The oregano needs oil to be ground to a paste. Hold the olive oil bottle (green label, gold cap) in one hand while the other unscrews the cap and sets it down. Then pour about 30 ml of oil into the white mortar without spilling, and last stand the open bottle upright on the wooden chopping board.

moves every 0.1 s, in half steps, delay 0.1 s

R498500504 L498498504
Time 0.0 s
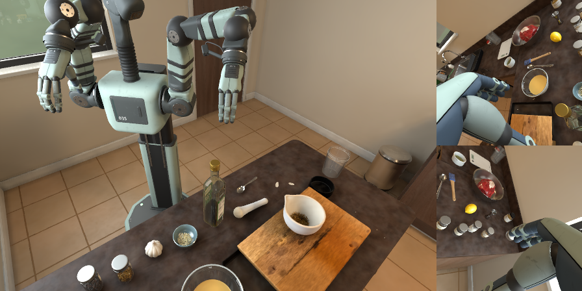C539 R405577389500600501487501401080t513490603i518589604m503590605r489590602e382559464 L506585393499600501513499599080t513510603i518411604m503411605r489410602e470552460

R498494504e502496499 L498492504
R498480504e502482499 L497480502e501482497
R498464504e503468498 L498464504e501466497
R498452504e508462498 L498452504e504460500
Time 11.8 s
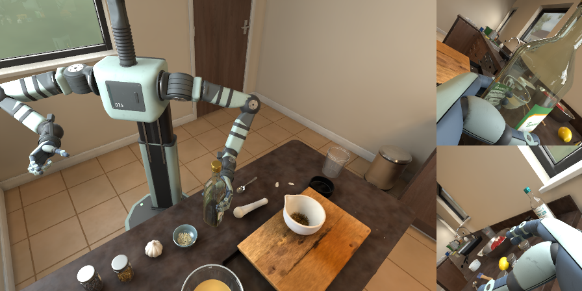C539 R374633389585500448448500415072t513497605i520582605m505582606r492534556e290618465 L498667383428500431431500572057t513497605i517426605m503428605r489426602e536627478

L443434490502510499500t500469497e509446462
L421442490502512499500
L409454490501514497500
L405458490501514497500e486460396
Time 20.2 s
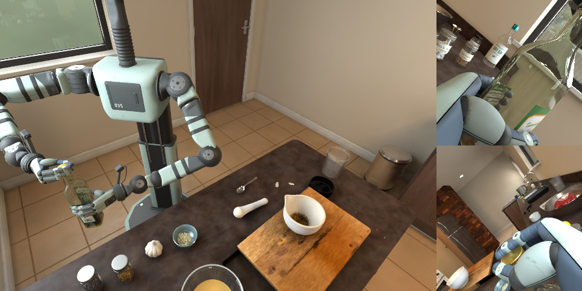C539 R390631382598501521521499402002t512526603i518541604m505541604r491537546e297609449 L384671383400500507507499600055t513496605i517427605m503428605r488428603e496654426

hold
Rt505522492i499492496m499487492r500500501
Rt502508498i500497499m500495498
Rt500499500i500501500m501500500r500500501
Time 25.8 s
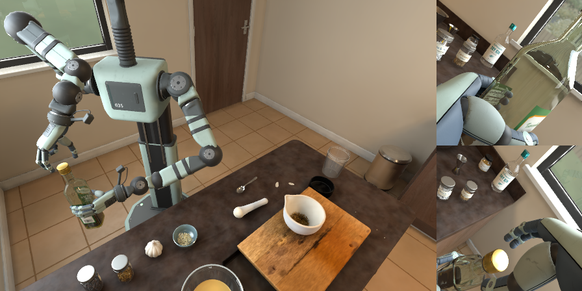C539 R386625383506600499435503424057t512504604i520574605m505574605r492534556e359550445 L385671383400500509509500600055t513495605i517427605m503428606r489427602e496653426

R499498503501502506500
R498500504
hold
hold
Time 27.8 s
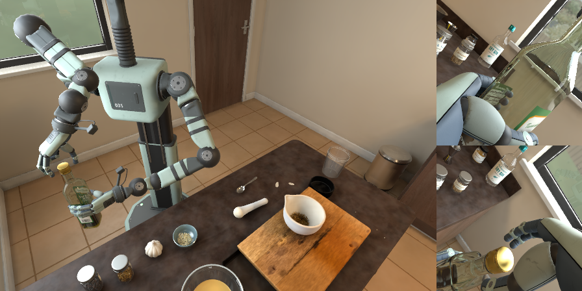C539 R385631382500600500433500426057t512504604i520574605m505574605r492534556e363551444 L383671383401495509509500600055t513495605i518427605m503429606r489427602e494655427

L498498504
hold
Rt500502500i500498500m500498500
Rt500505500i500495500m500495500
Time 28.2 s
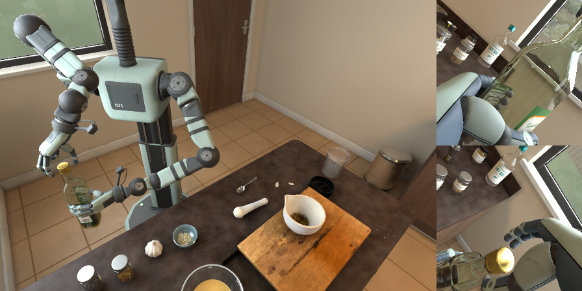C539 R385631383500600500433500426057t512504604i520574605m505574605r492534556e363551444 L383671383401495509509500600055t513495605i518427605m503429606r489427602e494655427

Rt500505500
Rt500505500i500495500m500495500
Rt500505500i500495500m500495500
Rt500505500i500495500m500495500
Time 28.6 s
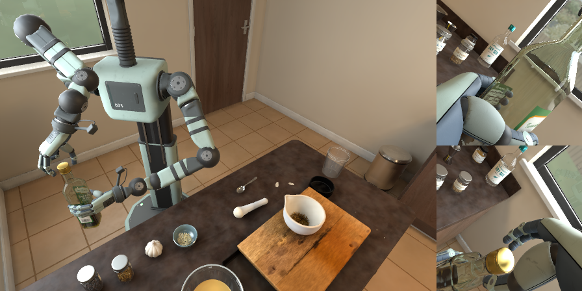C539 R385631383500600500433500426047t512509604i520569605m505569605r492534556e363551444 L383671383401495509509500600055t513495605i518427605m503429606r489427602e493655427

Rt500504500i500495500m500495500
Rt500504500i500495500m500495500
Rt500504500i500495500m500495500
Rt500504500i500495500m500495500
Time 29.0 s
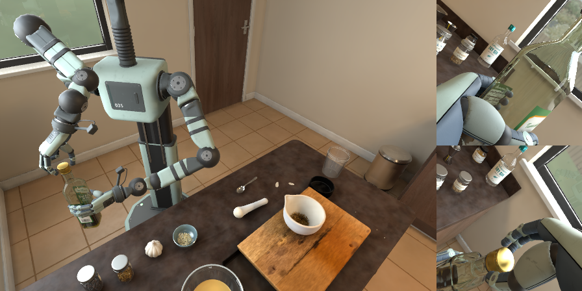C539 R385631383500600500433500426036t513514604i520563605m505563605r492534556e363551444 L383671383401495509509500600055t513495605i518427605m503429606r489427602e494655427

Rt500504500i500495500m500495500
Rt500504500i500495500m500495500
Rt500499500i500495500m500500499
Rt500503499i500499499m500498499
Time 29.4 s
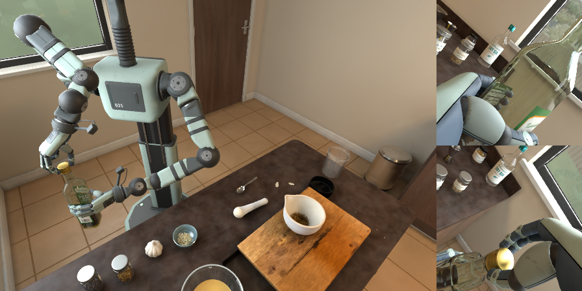C539 R385631382500600500433500426028t513517605i520558606m505558606r492534556e363551444 L383671383401495509509500600055t513495605i518427605m503429606r489427602e494655427

Rt501509498i500497499m500496498r500500498
Rt501515497i499496498m500494498
Rt501511498i499496499m500495499r500500497
hold
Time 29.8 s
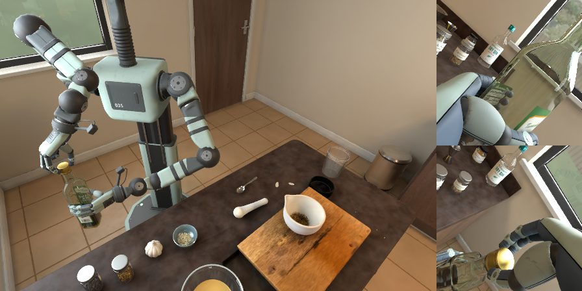C539 R385631383500600500433500426026t513518604i520557605m505558605r492534554e363551444 L383671383401495509509500600055t513495605i518427605m503429606r489427602e493655427

Rt500509498i500495499r500500498
Rm500494498r500500498
hold
R498498504498496501500r500500498 L498496501499502498500
R498498504498478501500 L498496501499504498500
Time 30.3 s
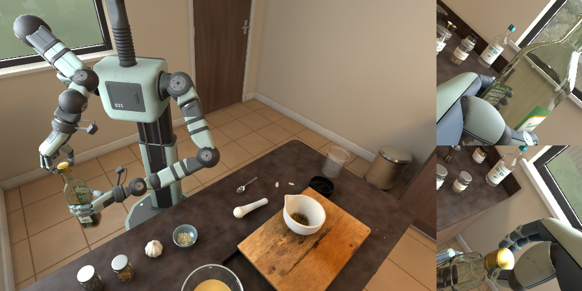C539 R385631383500600500433500426026t513518604i520557605m505558605r492534551e363551444 L383671383401495509509500600055t513495605i518427605m503429606r489427602e494655427

R499498503500454500500i499496499r500500498 L499498503500508500500
R498498504500428500500 L498498504500512500500
R495498503500408500500r500501498 L497498502499514498500
R495496503499400498500 L497496502499516498500
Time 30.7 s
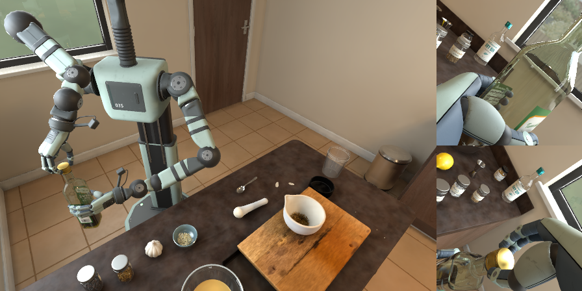C539 R385631382499600500462500408026t513518604i520557605m505558605r492534549e353549446 L383671383401495515515500599055t513495605i518427605m503429606r489427602e494654425

R495496503499396498500t500512498i499495499 L498498501500518500500
R498498504500394500500t500513497i499494499m500493498r500501499 L500498500500518500500
R498498501500394500500t500514497 L500498500500518500500
R500496500500394500500r500501499 L503498501500516500500
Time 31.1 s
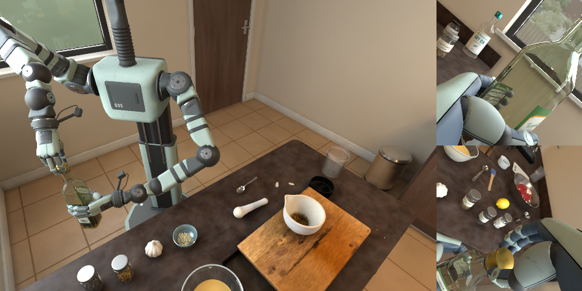C539 R384631383500600500539500408026t514519604i520557605m505558605r492535548e329554450 L383671384404495528528500596055t513496605i518427605m503429605r489427602e494651423

R501498502498394501500 L503498501499516498500
R501498502500392500500t499513497 L501498502499518498500
R501498502500392500500 L501498502500518500500
R502500503500392500500 L503498501500516500500
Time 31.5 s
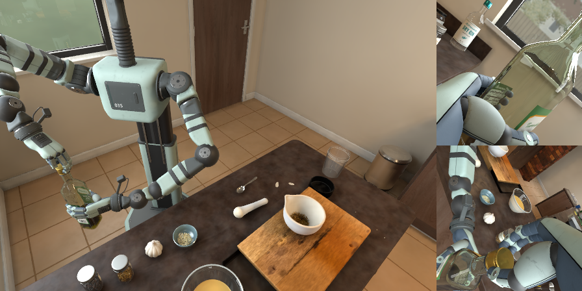C539 R384631383500600500594500465026t514519604i520557605m505558605r492536547e323561446 L383671384408495540540500592055t514496605i518427605m503429605r489427602e492648420

R502500503500392500500 L503498501500516500500
R502500503498392501500 L501496502500518500500
R501498506499392503500 L499496503497518499500
R501498506499394503500 L499496503497518499500
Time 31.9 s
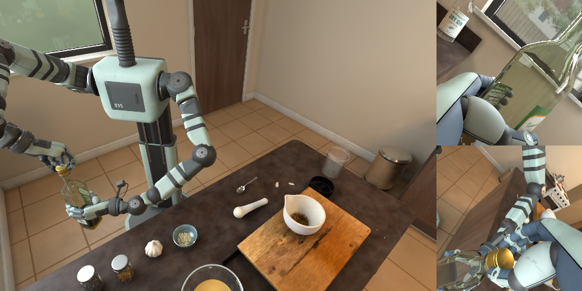C539 R384631382501600499589500546026t514519604i520557605m505558605r492536547e336565434 L383671384414495552552500586055t513496605i518427605m503429605r489427602e490646418

R501500506501396502500 L499496503500516500500
R500500507501400502500e587528470 L499498503502516499500
R500500507498410501500 L499498503499514498500
R501500506498426501500 L499494503499512498500
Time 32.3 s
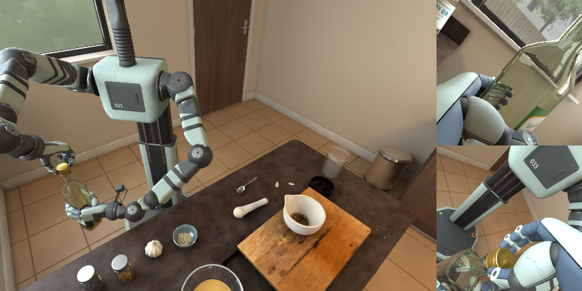C539 R384631382500600500530500596026t513519604i520557605m505558605r492536547e356570427 L383672384422495562562500578055t512496605i518427605m503429605r489427602e486645416

R499500505501444502500 L499496503499510498500
R499496505501470502500 L497496502
R498492504
R498484504
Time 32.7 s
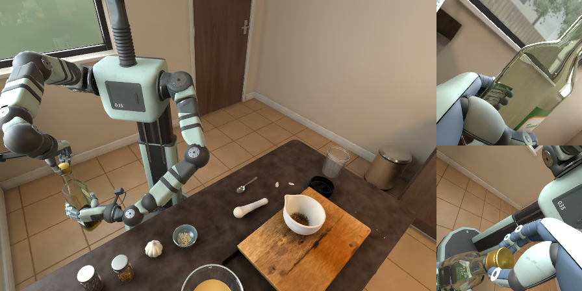C539 R385630382500600500487500599026t513519604i520557605m505558605r492536547e365571426 L384672384426495567568501574055t512495605i518427605m503428605r489427602e484644414

R499478505500500500500
R499474505
R499472505
R499478505
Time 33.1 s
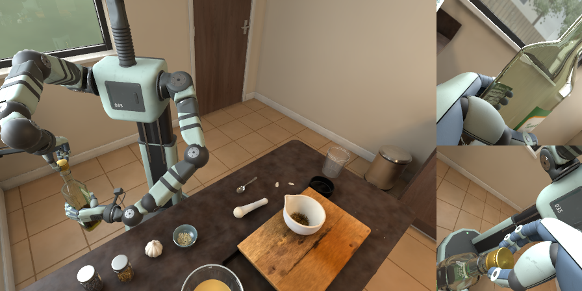C539 R385626382500600500486500599026t513519604i520557605m505558605r492536547e364570427 L383672384426495567567500574055t512495605i518427605m503429605r489427602e483644414

R498484504
R498490504
hold
hold
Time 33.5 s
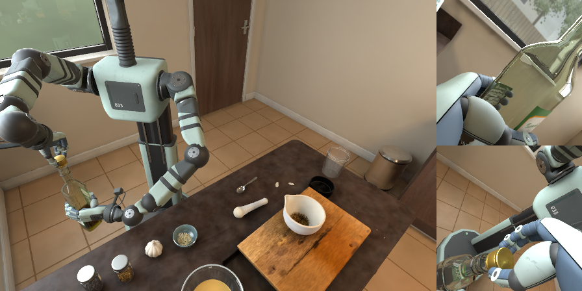C539 R384623382500600500486500599026t513519604i520557605m505558605r492536547e364569427 L383672384426495567567500574055t512495605i518427605m503429605r489427602e484644414

hold
hold
hold
R501500506
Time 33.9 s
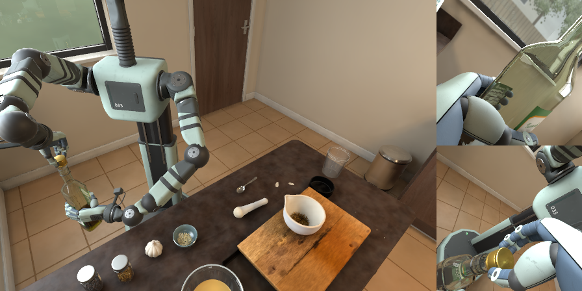C539 R384622382500600500487500599026t513519604i520557605m505558605r492536547e364569427 L383672384426495567567500574055t512495605i518427605m503429605r489427602e484644414

hold
hold
hold
R499496503499524498500 L510498508500498500500
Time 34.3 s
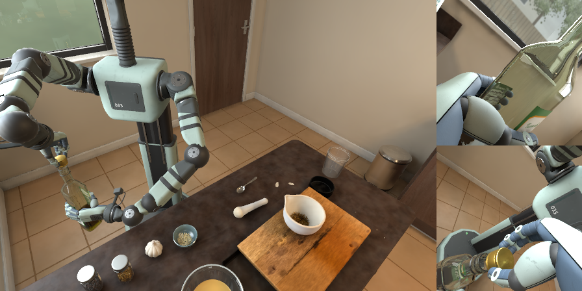C539 R385623383500600500487500599026t513519604i520557605m505558605r492536547e364569427 L383672384426495567567500574055t512495605i518427605m503429605r489427602e484644414

R501496502499550498500 L523498514500496500500
R503496501500566500500 L541496522500492500500
R506492499500578500500 L557492528500486500500e570500530
R510490496500588500500 L571484536500480500500
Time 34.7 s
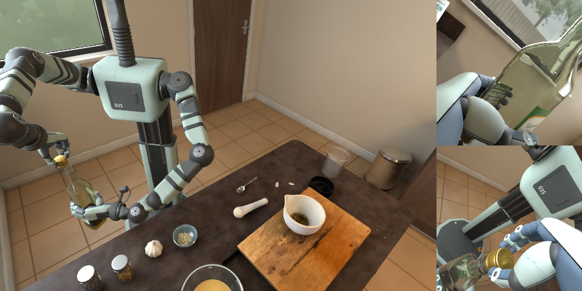C539 R385622382500600500519500598026t513519604i520557605m505558605r492536547e359569427 L388672386424495565565500576055t512495605i518427605m503429605r489427602e490643416

R511490495500596500500 L581474540497478499500
R516494492499598498500 L586462537497480499500
R522502486499598498500 L587454531499484498500
R532526483499600498500 L589452523500482496500
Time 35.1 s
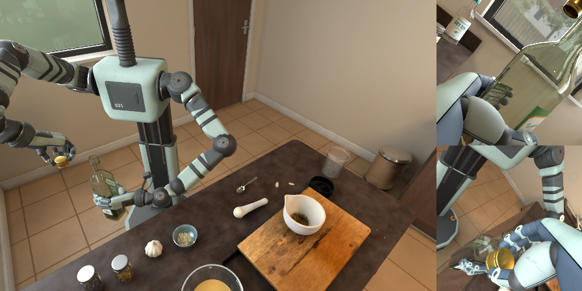C539 R389621380500600500579501562026t513519604i520557605m505558605r492536547e345565431 L406667393414496552552500586055t512495605i518427605m503429605r489427602e511639427

R538550482499600498500e444524504 L591456519500478496500
R542560481499598498500 L595460517498472497500
R542562481499596498500 L597462516497470495500
R543562483499588498500 L597464516499468494500
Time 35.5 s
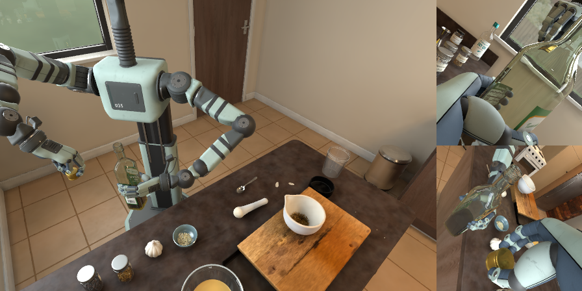C539 R397630375499600500600501490026t512519604i520557605m505558605r492536547e333568433 L426658397406499535535499594055t512495605i518427605m503429605r489427602e528627443

R544562485499576498500 L595468517499466494500
R546564484498554497500 L592472516499466494500
R545566482499532498500 L591474515499466494500
R542566481500514500500 L588476514499466494500e509444572
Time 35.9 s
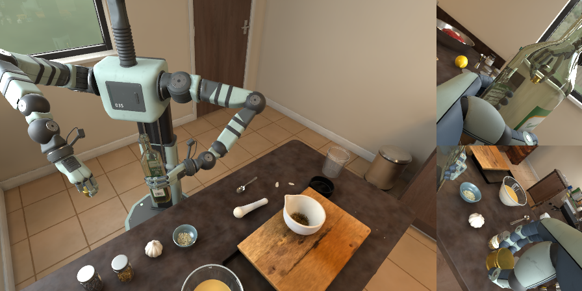C539 R407644371500600500578500438026t512519604i520557605m505558605r492536547e337573429 L448651399401504510510499600055t512495605i518427605m503429605r489427602e537614463

R542564481 L587478515499466494500e504446563
R543562483497500499500 L586478518499466494500e497444560
R542562484 L586478518499466494500
R542562484 L584482519499466494500
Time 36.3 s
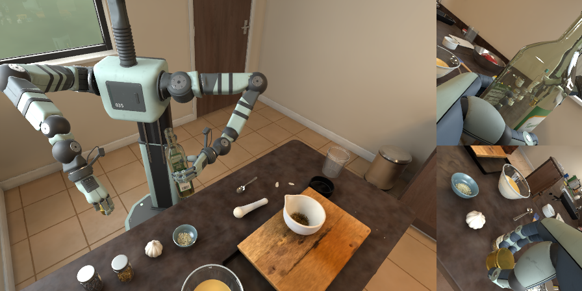C539 R417659366500600500574500433026t512519604i520557605m505558605r492536547e348581422 L468647401402509483483500599055t513495605i518427605m503429605r489427602e538601478

R542560484 L583484517499466494500
R534560486 L583486517499466494500
R526560489e537558487 L583486517499464494500
R515558493 L580486519499464494500
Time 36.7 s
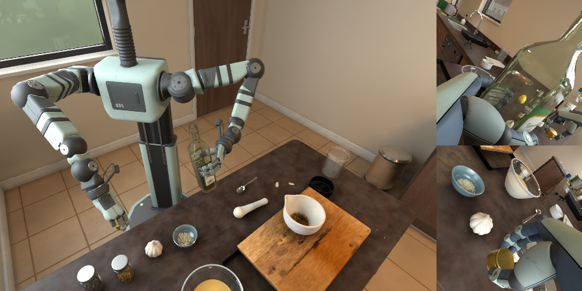C539 R426673361500600500574500433026t512519604i520557605m505558605r492536547e359592418 L488644403410513458458502591055t513495605i518427605m503429605r489427602e535592490

R506554499 L577488519500466493500
R501552502 L579490518500466493500e489482523
R499548503 L579492518499464494500
R499542503 L579494518501464495500t504471498i499524498m501512498r500507500
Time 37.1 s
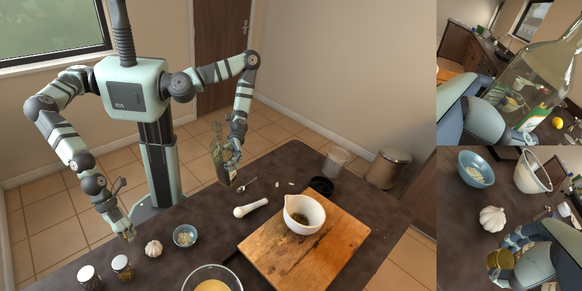C539 R428686360500600500574500433026t512519604i520557605m505558605r492536547e363603416 L507642406426516435435505576055t513495605i518427605m503429605r489427602e532587498

R499534503 L579494518501464495500
R498526504 L576496517500466493500
R498518504 L576496517500466493500
R497514502 L575496515500464493500
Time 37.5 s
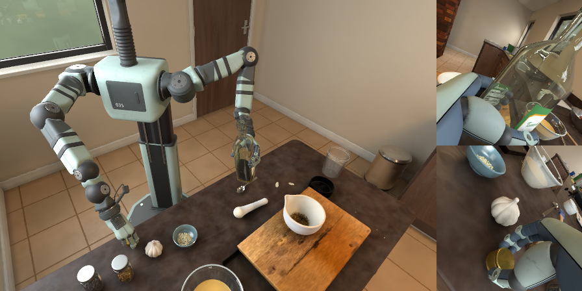C539 R429694360500600500574500433026t512519604i520557605m505558605r492536547e365609416 L526642409447519418417508556055t514495605i517426605m503429606r489427603e530586503

R497510502 L572500515500464493500e502506499
R497510502 L571502513501464495500
R497512502 L572502510501464495500t501471498i500525497
L571502508502466492500
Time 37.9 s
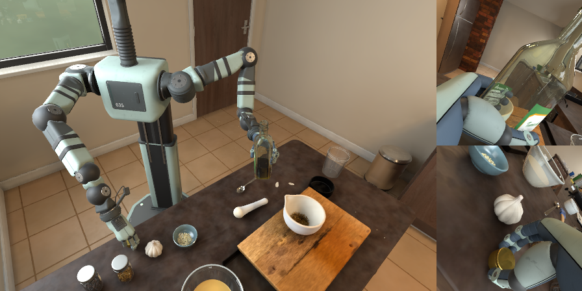C539 R429696360500600499574499433025t512518604i520556605m505557605r492536547e366610416 L544642412472521406406512531055t514495605i517426605m503429606r489428603e530588504

Rt502514497 L570504507502466492500
L567506506503464493500t500471498
L567508506503464493500
L566508504502464492500
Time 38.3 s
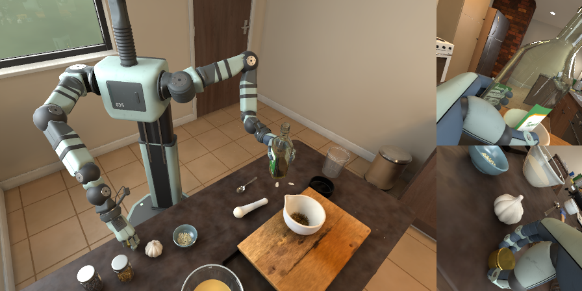C539 R429696360500600499574499433025t513518604i520556605m505557605r492536547e366611416 L561644413499523403401516505055t514495605i516426605m503429606r488428603e532592503

L565510503502464492500
L563510499503464493500
L560510499503466493500
L552510497503468493500t500471498
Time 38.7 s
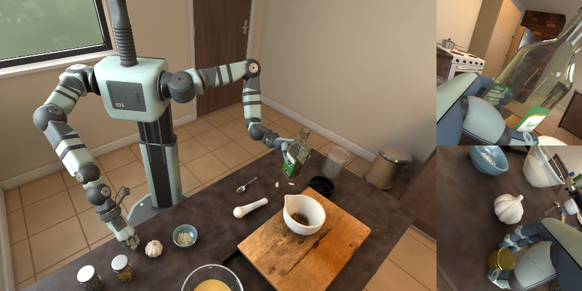C539 R429696360500600499574499433025t513518604i520556605m505557605r492536547e366611416 L577647414526524407405522479055t513495605i516426605m503428606r488427603e535598499

L543510497503474493500
L528506497501482495500
L516502500501488497500
L505498501
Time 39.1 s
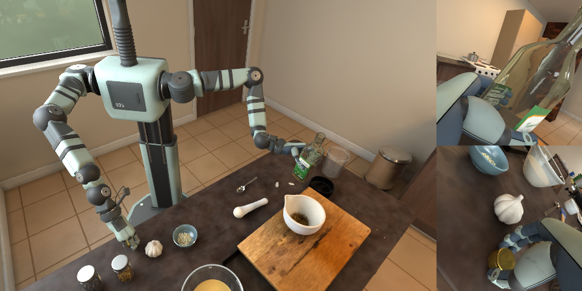C539 R429696360500600499574499433025t513518604i520556605m505557605r492536547e366610416 L588649413545523414412526461055t512495605i516426605m503428606r488427603e537603492

L498496501
hold
hold
L497496502502498499500
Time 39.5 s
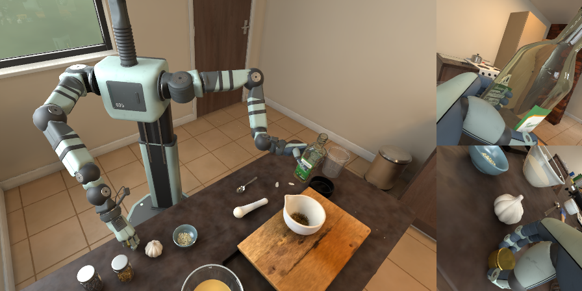C539 R429696360500600499574499433025t513518604i520556605m505557605r492536547e366610416 L590650413547523415413526459055t512495605i516426605m503428606r488427603e537604491

hold
R496506505t500507499i500497500m500497500 L497498499506500499500
R496500505t500501500i500499500m500499500 L501498497512502497500
R495498503t500499500i500501500m500501500 L500500500517502494500
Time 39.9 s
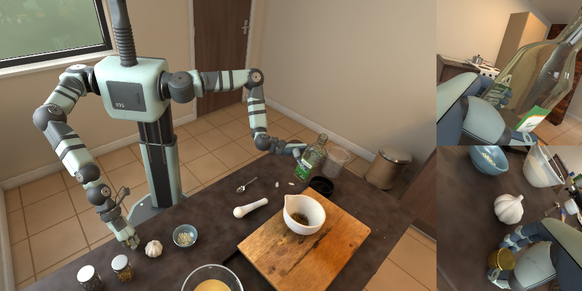C539 R429696360500600499574499433026t513518604i520556605m505557605r492536547e366610416 L590650413548524416413528458055t512495605i516426605m503428606r488427603e537604491

L500500507523500491500
R496498505t500499500i500501500m500501500 L498502513527500491500
Rt500499500i500501500m500501500 L497506514531500490500
R496492505t500495500i500506500m500505500 L498508513536500490500e498484497
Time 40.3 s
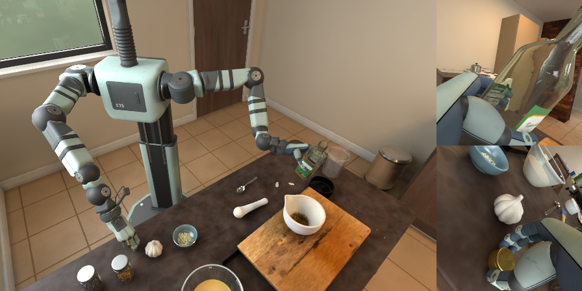C539 R429696360500600500574500433029t513516604i520557605m505558605r492536547e365610416 L591651413549535420415539465055t512495605i516426605m503428606r488427603e537602492

R497484502t500493500i500510500m500509500r500499504 L499512510536500490500e499486491
R498472504t500494500i500509500 L498516508535500488500e500494488
R497456507t500498500r500499504 L497518507535500488500
R493444511r500499505 L496520505536500490500
